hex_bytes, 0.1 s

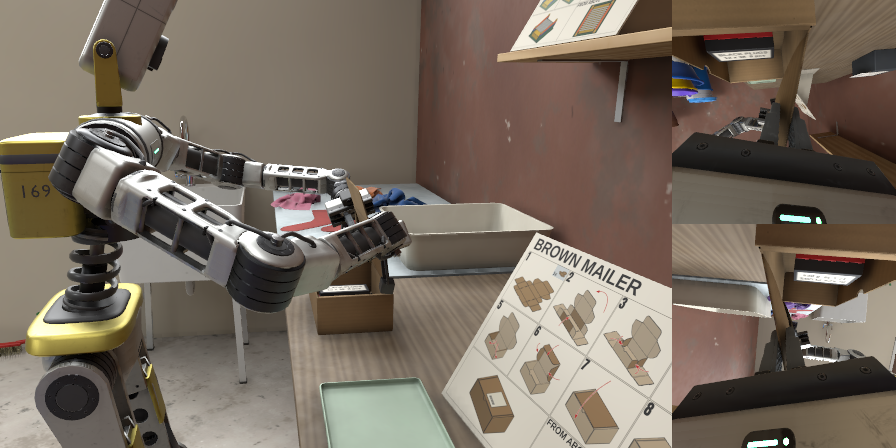R 80 318 1093, 0 40 91, -94 31 -14, 7. L 58 319 1244, 25 41 -88, 94 -31 13, 13. Base. Camera 484, 0 23 97, 100 0 0

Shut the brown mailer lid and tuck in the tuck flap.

80184A8068527F5748FE97FD7BA8047AF8088A2FFF800800800
